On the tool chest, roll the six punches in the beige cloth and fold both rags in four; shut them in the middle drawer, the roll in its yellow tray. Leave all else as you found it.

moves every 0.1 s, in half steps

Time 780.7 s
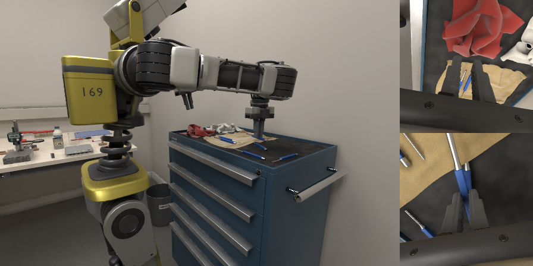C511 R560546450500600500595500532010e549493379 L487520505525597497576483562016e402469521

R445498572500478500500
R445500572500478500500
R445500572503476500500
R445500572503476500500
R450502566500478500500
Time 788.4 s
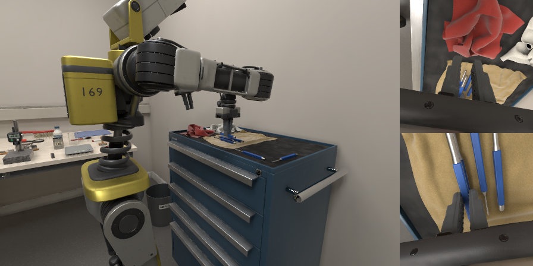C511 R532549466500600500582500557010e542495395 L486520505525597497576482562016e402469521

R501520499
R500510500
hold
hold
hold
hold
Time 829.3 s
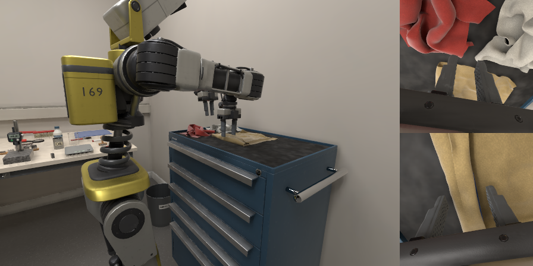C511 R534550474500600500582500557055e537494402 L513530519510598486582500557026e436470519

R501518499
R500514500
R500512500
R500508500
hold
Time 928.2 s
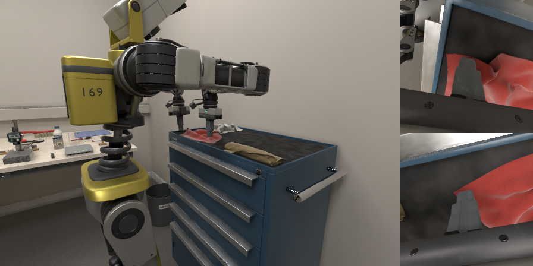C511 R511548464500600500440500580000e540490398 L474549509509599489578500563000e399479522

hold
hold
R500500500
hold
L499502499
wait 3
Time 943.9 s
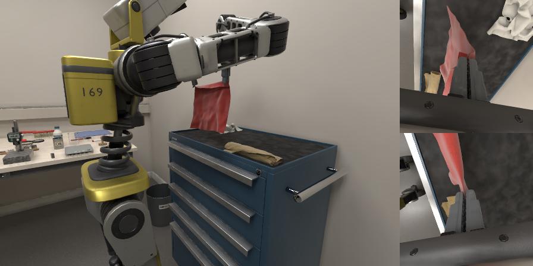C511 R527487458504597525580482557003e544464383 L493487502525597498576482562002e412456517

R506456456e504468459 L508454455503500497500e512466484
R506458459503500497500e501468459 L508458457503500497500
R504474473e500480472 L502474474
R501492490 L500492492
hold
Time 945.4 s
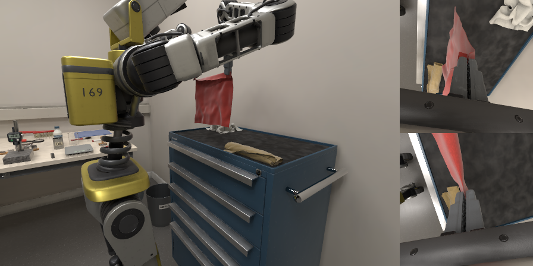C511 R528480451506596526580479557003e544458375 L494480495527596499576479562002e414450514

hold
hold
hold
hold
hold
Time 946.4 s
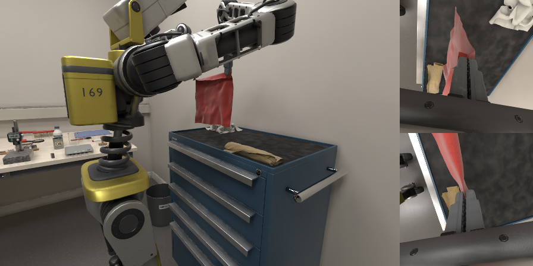C511 R528480451506596526580479557003e544458375 L494480495527596499576479562002e414450514

R499502499 L499502499
R487518490497500503500 L488518489497500503500
R477534481494500506500 L477534481494500506500
R471542478493500507500 L471542478494502506500
R471542478494498509500 L471542478496502507500
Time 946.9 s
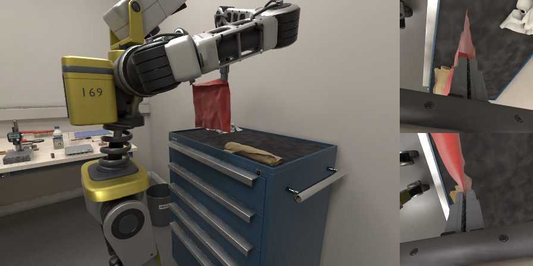C511 R523487448502597523580485558003e546461373 L490487491523597496577484562002e412453516

R471542478494498509500 L471542478494502509500
R473540479496498507500 L474540478493502507500
R486536489496498504500 L487536487496500504500
R499532499 L500534500497500503500
R507532504499500501500 L506532506e504504501
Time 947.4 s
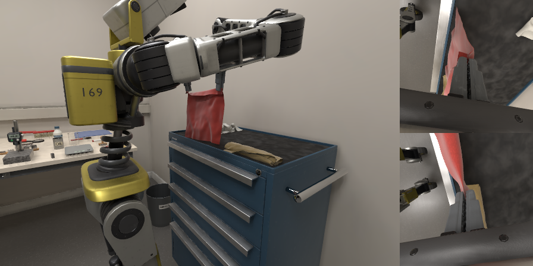C511 R519498444498598520580490559003e548466371 L486498488518598492578490562002e410457518

R507532504 L506530506
R506530506499500501500 L507528504500500500500
R507528507 L509530506499500501500
R517528514 L517530514
R527530521499500501500 L526530522
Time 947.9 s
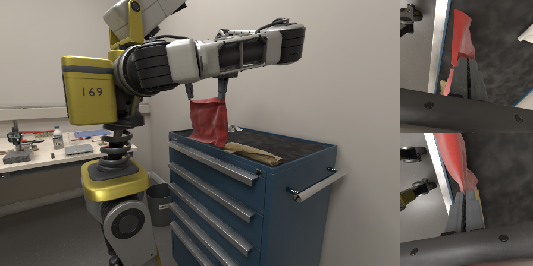C511 R522506447497598519580491559003e549471372 L489506490518598491578492562002e411459519

R532530525 L532528525500500500500
R533528526 L533528523500500503500
R533528523 L533528523
R533528523499500501500 L532528525
R530528524 L530528524499502501500
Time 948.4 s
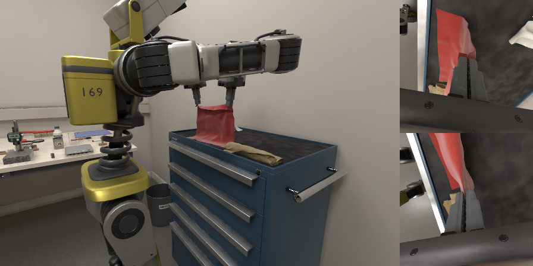C511 R531513454495598517580494560003e549476375 L498514497516598491578493562002e419462519

R529528522 L529528522
R527528521500500503500 L527528521499500501500e523504500
R526528519 L527528521e524502498
R527528521 L527528521499500501500
R527528521499498501500 L527528521
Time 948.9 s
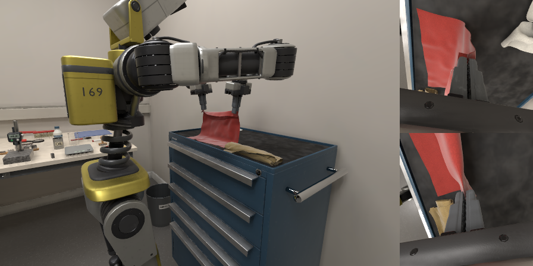C511 R539521459493598517580495560003e549480379 L506521503514598489579496561002e426463519

R527528521 L527528521499500501500
R527530521499500501500 L527528521
R530530524499500501500 L530528524499500501500
R534528528497500503500 L534530528497500503500
R536528529497500503500 L537530528497502503500
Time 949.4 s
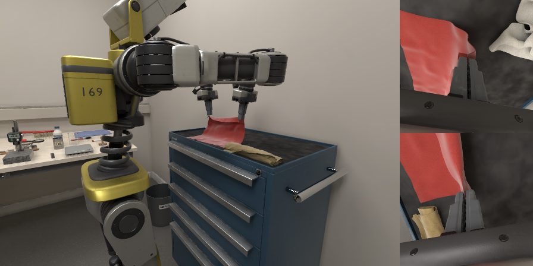C511 R547529466490598514580499560003e547483386 L514529509512598487579499561002e435468519

R533528526499500501500 L534528525497502503500
R521516515 L520516517
R509504506500500500500
hold
hold
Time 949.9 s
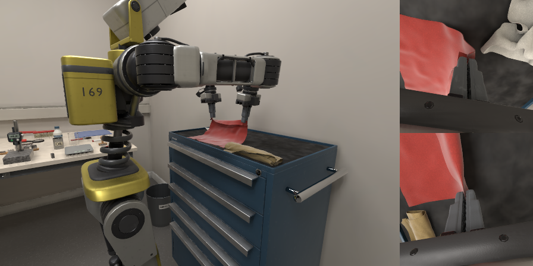C511 R551532469490598514580500560003e544485390 L518532512511598486580500561002e440470518

hold
hold
L500500500
hold
hold
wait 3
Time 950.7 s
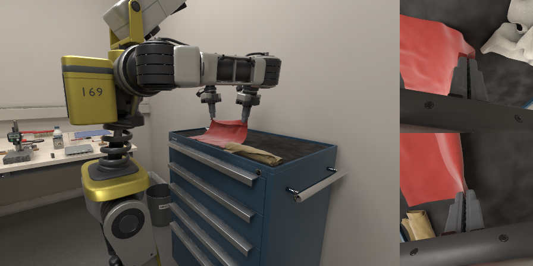C511 R551532469490598514580500560003e544485390 L518532512511598486580500561002e440470518

hold
hold
hold
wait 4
R487502490496496504500 L486500489499498504500
R476502482494494509500 L468502478494498509500
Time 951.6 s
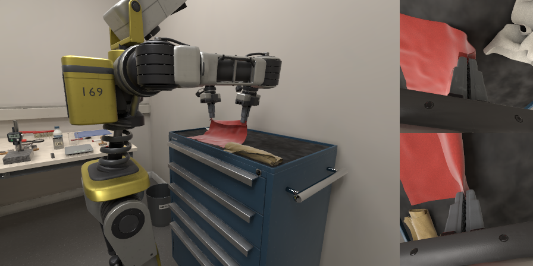C511 R549532468488598512579502562003e545485390 L516532510509599485579502561002e439470518

R473502479493494510500 L461502474492498509500
R473504479492494509500 L463502472492498509500
R474508481492494509500 L466506475493498510500e486494503
R474512481493496510500 L467512477493500510500
R477514481494496509500 L470514476492500509500
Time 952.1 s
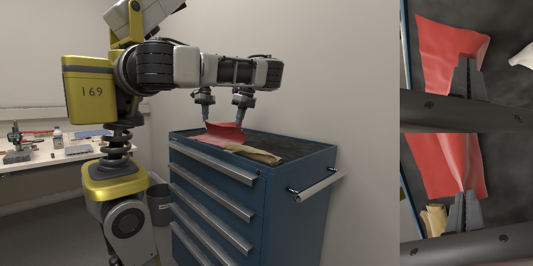C511 R542534462479598505575513565003e545487388 L506534503501598478578513562002e434469519

R477514481493496507500 L470516476493500507500
R474514481492496509500 L468514478494500509500
R474514481492496509500 L468514478493500510500
R478516482493496507500 L471516481492500509500
R480518483493498507500 L474518481493500507500
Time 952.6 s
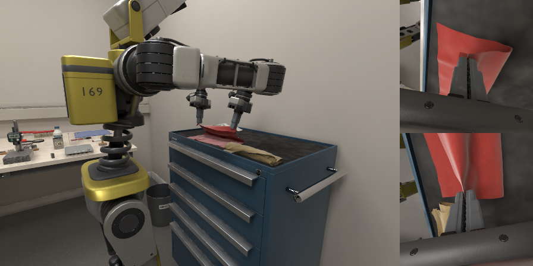C511 R536538457472596498571522567003e546490387 L498538498494596472576522561002e431472521

R480518486493498507500 L476518482494500506500
R481518485496496507500 L474518483496502507500
R481518485496496507500 L474518483494502509500
R481518485493498507500 L476518482493500507500
R483518486494498506500 L479518485494500506500
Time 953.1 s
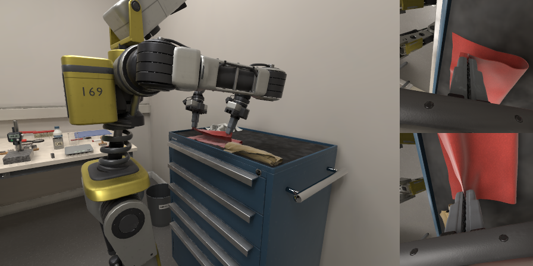C511 R530543453466594492568531567003e546494386 L491543493488594467575530559002e429474522

R484516488496498504500 L481518488496500504500
R487516487 L486518489497500503500
R487516490497500503500 L487516490497500503500
R493510496 L491510494e501494499
Le501494499
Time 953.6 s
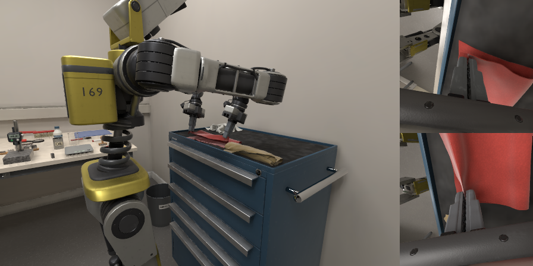C511 R527547451463593490567534566003e546496384 L488547490486593465574533558002e428476522

hold
L500500500
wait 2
R499506496 L497504500
R497512494 L496510499
R496514493 L493514499
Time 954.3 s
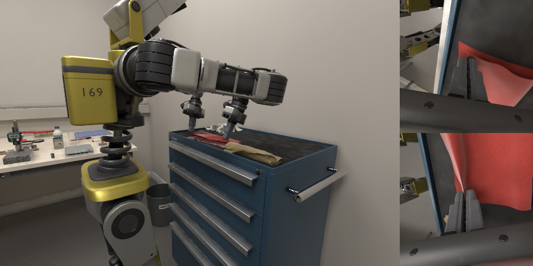C511 R527548451464593490567533567003e546497384 L488548490486593465574533558002e428476522

R496512496 L493514499
R497512497 L496512499
R499512499 L497512500
R500512497 L499512501
R501510499 L499510501
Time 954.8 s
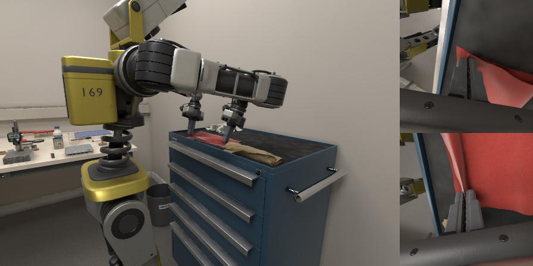C511 R526551450463593490567533566003e546499383 L487551490486593465574533558002e428477522

R500506500 L499506499
R500502500
hold
hold
R500500497500500500519 L499500501501502501520
R497498497 L497500500
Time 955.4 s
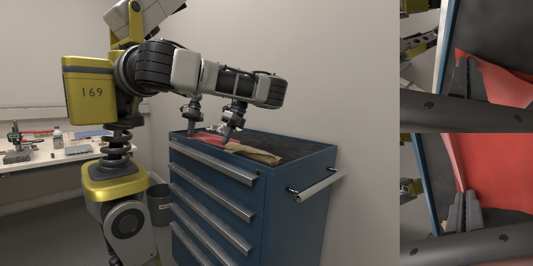C511 R526552450464593490567533567005e546499383 L487552490485593465575533558007e428478522

R496498496 L496498496500500500500
R494498497 L494498494
R494496497 L496496496
R494494497 L497492497
R497486497503500497500 L497486500503500497500
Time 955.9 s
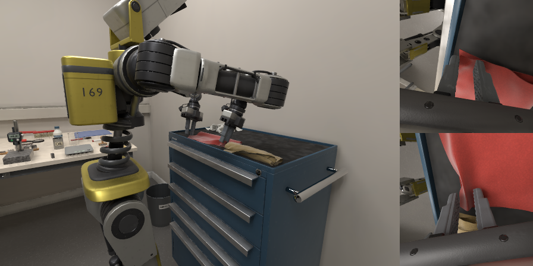C511 R525551449464593490567533566022e547499382 L486551489485593465575533558022e427477522

R500480497507500493500 L497482503506498494500
R501478499508502491500 L496478504508498491500
R504476499508502491500 L497476506508498491500
R510468498510504487500 L499468513510496487500
R516460498512504484500 L500460520512496484500
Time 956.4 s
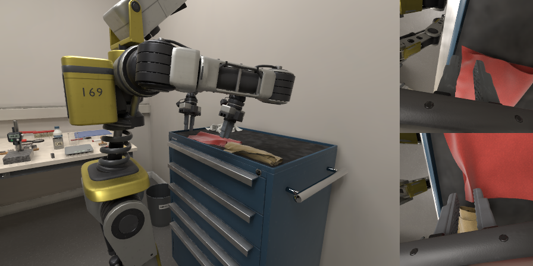C511 R526545448472596498570522567022e549495378 L485545491494596472576523561022e420474523

R517454500515504484500 L502454521515496484500
R517456500514504486500 L503456520515496484500
R513474498507502490500 L503474514
L500492506503500497500
R500500500500500500500
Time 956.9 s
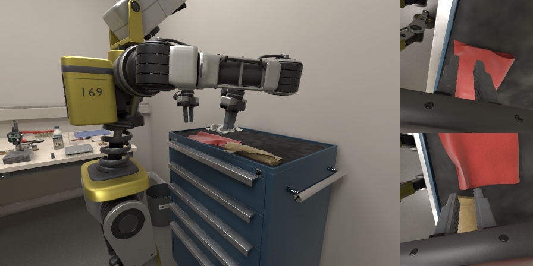C511 R529536448482598507574509567022e550490373 L485536495505598481576508565022e413472522

hold
R501500499 L501500499500502500516
R514500491 L503504500501516499500e510492498
R525498483501502499500 L504508501503530497500
R531494480 L507508501506536497500
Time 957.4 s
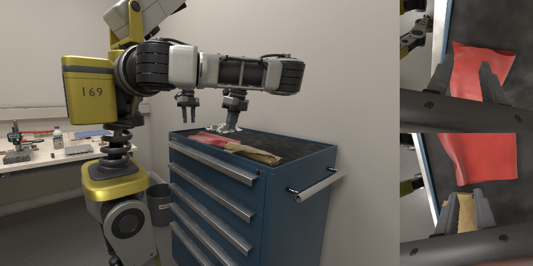C511 R532536446482598508574508567022e551490371 L486537495504598482583507556038e414471522

R531494480501502499500 L507508501506538497500
R529494481501502499500 L507508501504538496500
R528496480501502499500 L506510503503536497500
R529494478501502499500 L506510503506536497500
R531494480500502497500 L507508501506536497500
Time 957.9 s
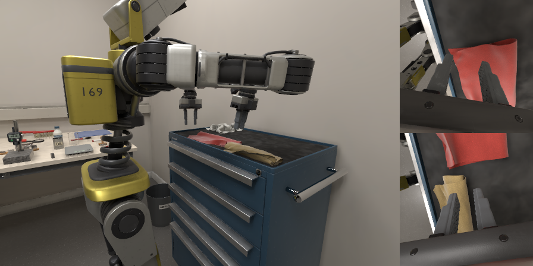C511 R540535440484598509576506565022e552489364 L488540495502599486597502524038e418472522

R531496480500502497500 L506508500504536496500
R531496480501502499500 L507508501504536496500
R531494480501502499500e501492476 L507508501506538497500
R531494480501502499500e501488479 L507508501506538497500
R529496481501502499500 L506510503503536497500e510498498
